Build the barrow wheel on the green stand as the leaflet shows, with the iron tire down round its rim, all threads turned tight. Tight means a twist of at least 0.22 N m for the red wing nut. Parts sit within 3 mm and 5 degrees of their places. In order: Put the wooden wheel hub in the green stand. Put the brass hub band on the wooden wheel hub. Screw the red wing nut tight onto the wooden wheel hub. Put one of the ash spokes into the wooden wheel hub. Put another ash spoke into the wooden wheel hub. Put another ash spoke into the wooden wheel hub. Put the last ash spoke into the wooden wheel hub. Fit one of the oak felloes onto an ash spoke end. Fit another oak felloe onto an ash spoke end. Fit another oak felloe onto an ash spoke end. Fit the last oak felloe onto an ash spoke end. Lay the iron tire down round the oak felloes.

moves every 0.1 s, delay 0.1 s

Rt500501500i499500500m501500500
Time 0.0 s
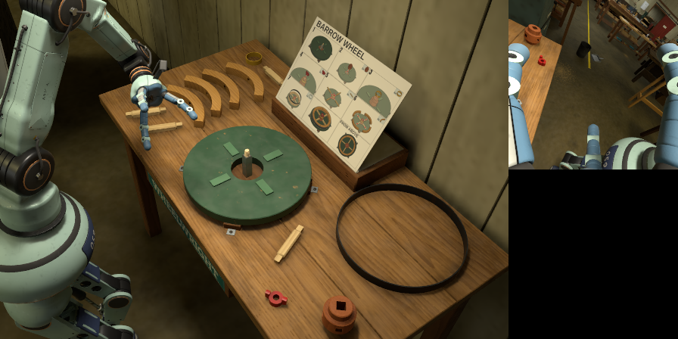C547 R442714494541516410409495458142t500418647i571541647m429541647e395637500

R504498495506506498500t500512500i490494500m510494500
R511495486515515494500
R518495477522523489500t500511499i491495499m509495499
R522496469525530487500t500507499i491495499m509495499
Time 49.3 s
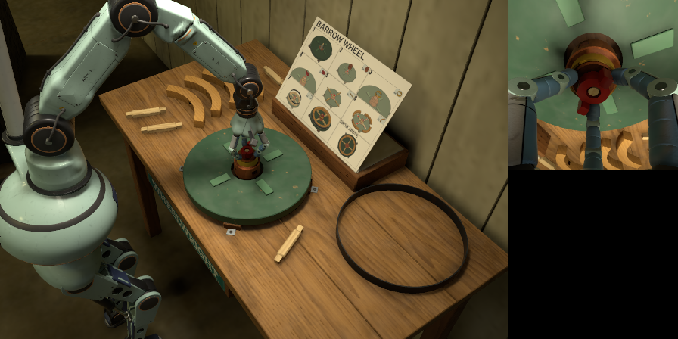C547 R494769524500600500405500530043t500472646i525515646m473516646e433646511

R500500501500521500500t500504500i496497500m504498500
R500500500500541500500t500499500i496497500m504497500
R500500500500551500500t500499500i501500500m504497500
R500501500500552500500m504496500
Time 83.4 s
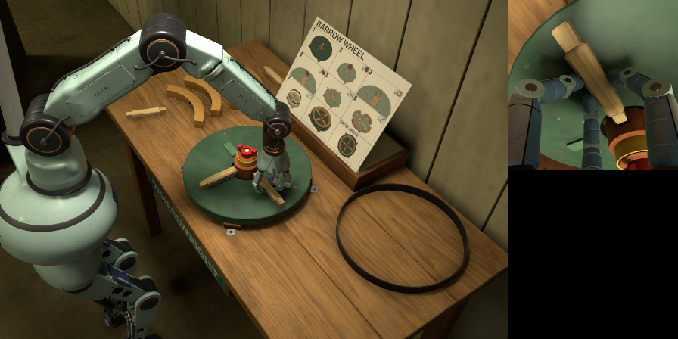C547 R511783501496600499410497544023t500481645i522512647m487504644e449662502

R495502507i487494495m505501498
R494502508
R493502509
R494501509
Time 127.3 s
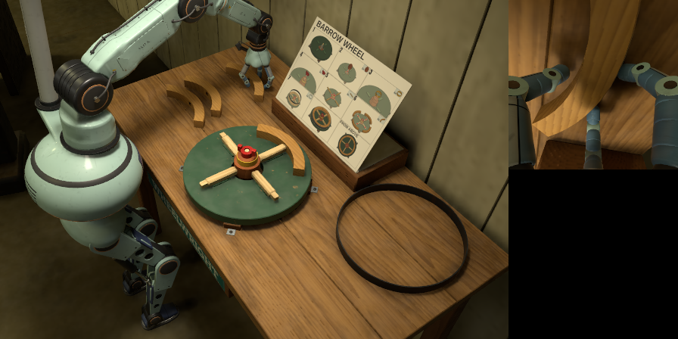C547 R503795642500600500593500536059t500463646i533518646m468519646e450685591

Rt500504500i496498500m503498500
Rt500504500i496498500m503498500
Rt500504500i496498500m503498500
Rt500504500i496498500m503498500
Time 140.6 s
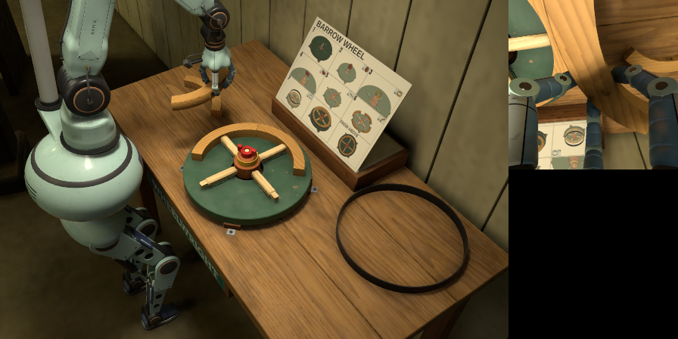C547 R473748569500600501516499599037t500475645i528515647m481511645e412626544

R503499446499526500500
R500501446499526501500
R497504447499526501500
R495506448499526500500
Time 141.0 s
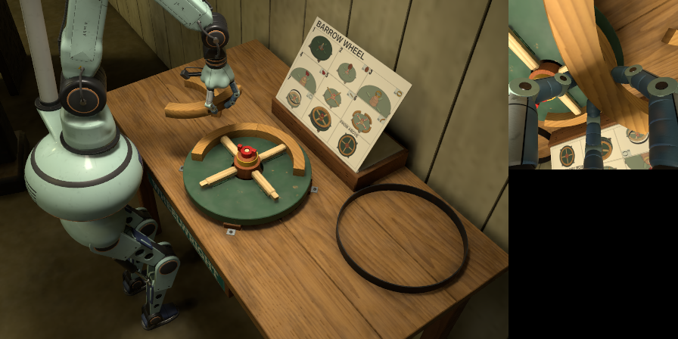C547 R473748545500600501553499585037t500475645i528515647m481512645e410625538

R492508448498526500500
R490510449498526501500
R488513450499526501500
R486515450499526500500
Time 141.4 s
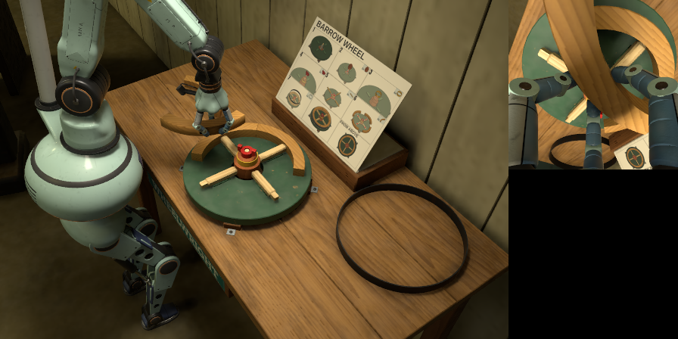C547 R469752523500600501582500557037t500475645i528515647m481512645e412625534

R484519451499526500500
R483523453499526501500
R484528457499526501500
R485532462499526500500
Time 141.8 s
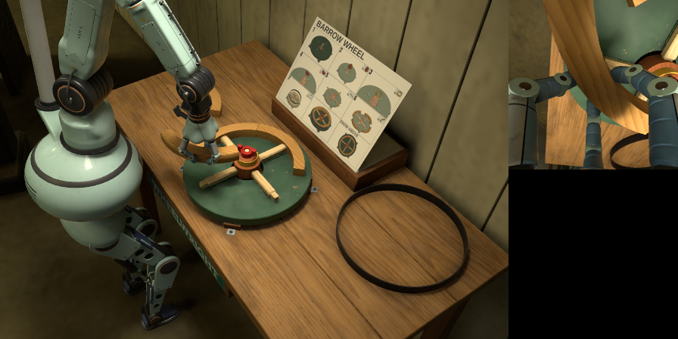C547 R463759505500600501597500525037t500475645i528515647m481512645e416627528

R488534472499526500500
R491534481499525501500
R496529491499520501500
R499521497499514500500t501505498i482489492m505503499
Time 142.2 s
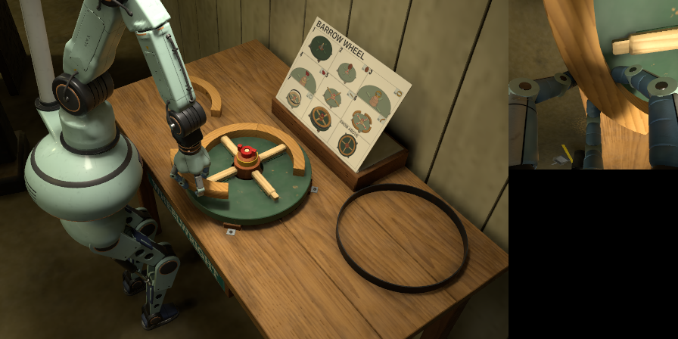C547 R457775491500600501598501482037t500475645i528515647m481512645e431635515

R499511500499507500500
hold
R500500500
hold
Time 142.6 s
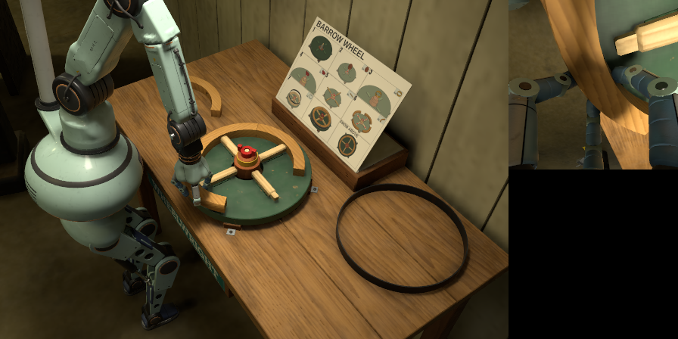C547 R457780491500600500596500473037t500475645i528515647m481512645e433636514

R500500500
R501504502500501500500
R502508504500503500500
R504507504501503500500
R505505504501502500500
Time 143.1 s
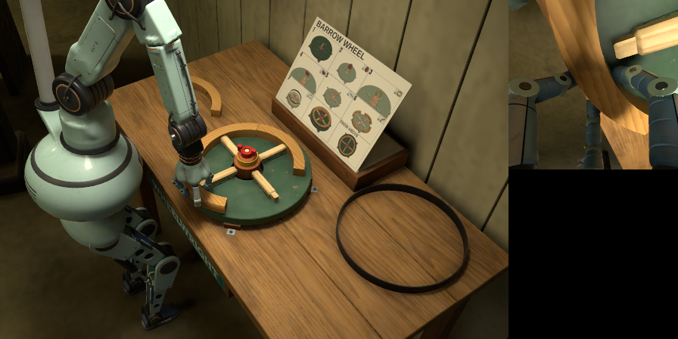C547 R457782492500600500596500471037t500475645i528515647m481512645e435638514

R505502504
R506501504
R507501504
R508501504500501500500
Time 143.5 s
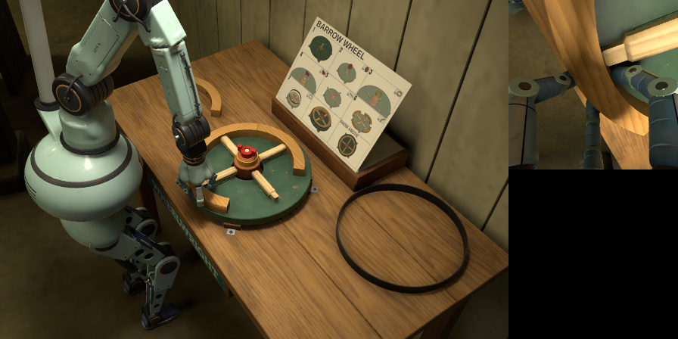C547 R460783493500600500595500469037t500474645i527515647m480511645e437639514

R510501505
R510501505
R506501503
hold
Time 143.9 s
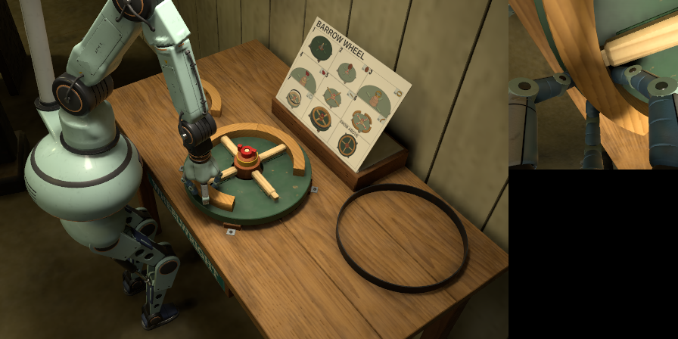C547 R464783495500600500595500468037t500474645i527515646m480511645e438639516

hold
Rt500503499i491495497m503502499
Rt500499500i499500500m500499500
Rt500498500i502501500m498501500
Rt500496500i503502500m496503500
Rt500493501i505503500m491507501
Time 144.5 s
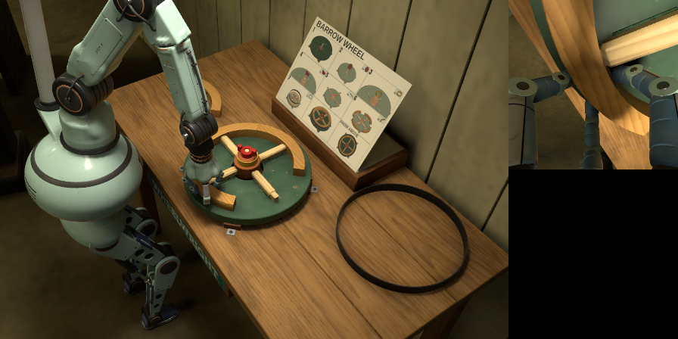C547 R464783495500600500595500469040t500472646i529516647m479510645e438639516

Rt500492501i504503500m491507501
Rt500493501i501501500
Rt500497500i499500500m497502501
Rt500500501
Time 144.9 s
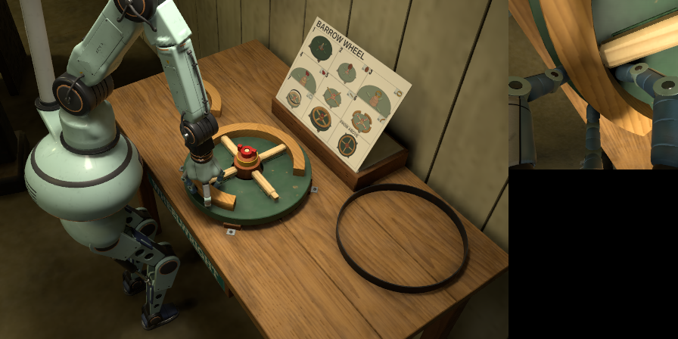C547 R464783496500600500595500468055t500464647i531518647m470517646e439640516

Rt500501500
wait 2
R500489500499501498500t500497500i503502500m497502500
R499477502497500495500
R499471509497498494500i502502500m497502500
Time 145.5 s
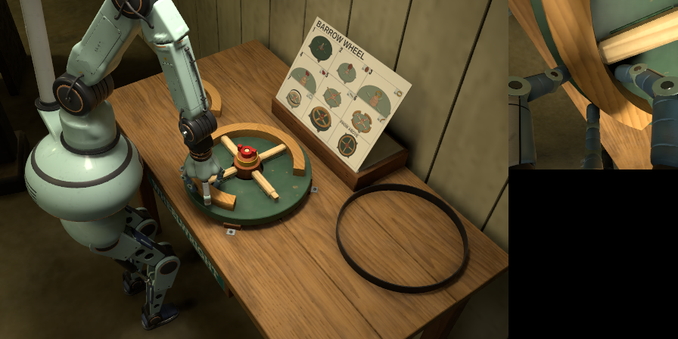C547 R464778496503600498595496468059t500462647i533519647m468518646e434636518

R501470520497496495500
R505478538497492497500
R506489554498488500500
R506495561499486500500
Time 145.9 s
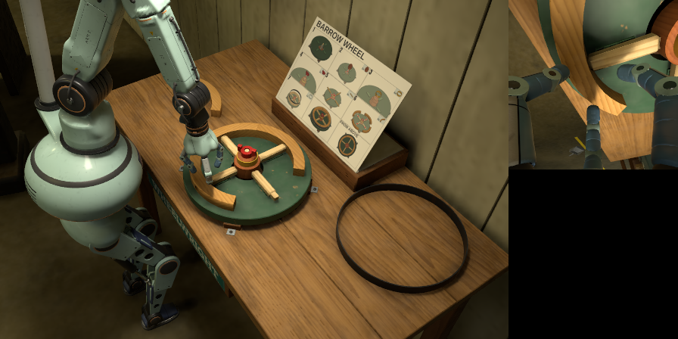C547 R466769508509599495597490477061t500461647i533520647m467519646e424630527

R505497561500485499500
R504498562501485499500
R503499562502485498500
R502500563504486495500
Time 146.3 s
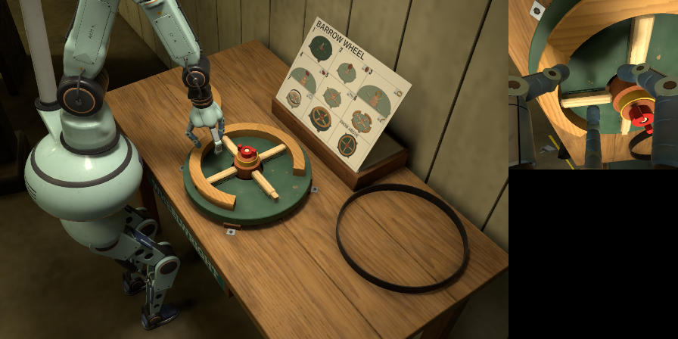C547 R468768535511599495599489499061t500461647i533520647m467519646e420629538

R501501562506487492500
R499501562507488491500
R499502562508489492500
R498503563509490492500
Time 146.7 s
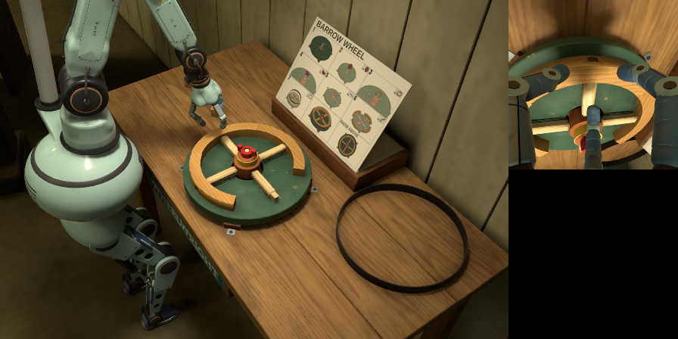C547 R469768562522597506596477517061t500461647i533520647m467519646e418629545

R497504564509490493500
R495504565507491497500
R494505566505492501500
R493507566502493504500
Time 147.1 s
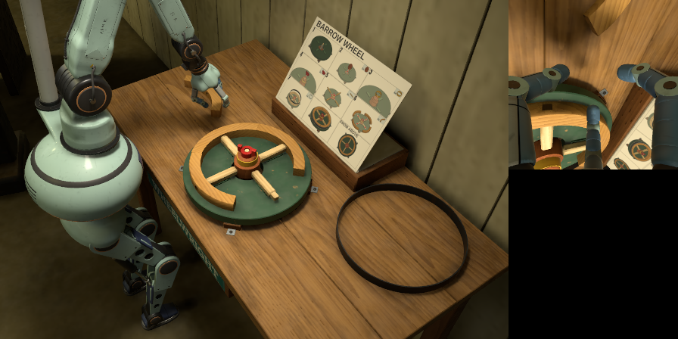C547 R469770588527594519591468527061t500461647i533520647m467519646e420631554

R493508565500494507500
R493509559494496510500
R494511549489498513500
R497513534487499514500
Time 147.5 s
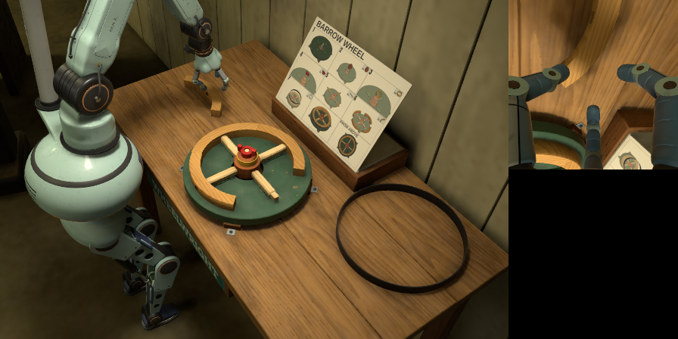C547 R466774616511599512592485536061t500461647i533520647m467519646e426641571

R499514521487500512500
R500509510492500507500
hold
hold
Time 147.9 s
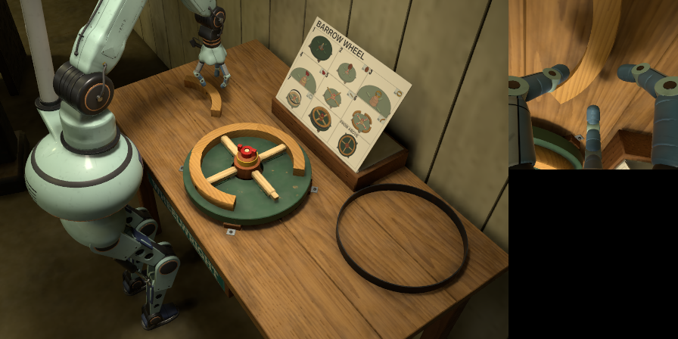C547 R465778622500600500593500537061t500461647i533520647m467519646e430648579

hold
R501514500
R502527501
R502529501
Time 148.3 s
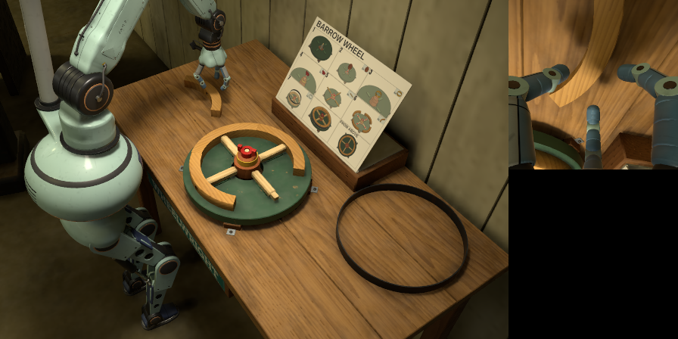C547 R465782622500600500593500537061t500461647i533520647m467519646e431649580

R502525500
R501523500
R500520500
R500511500
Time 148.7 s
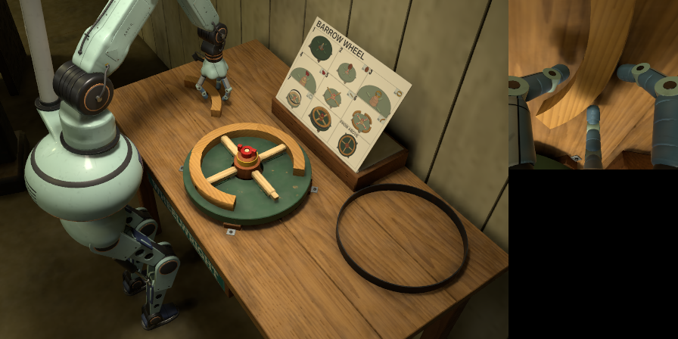C547 R466794622500600500593500537061t500461647i533520647m467519646e436658585

R500503500
hold
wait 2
Rt500505500i496497500m504497500
hold
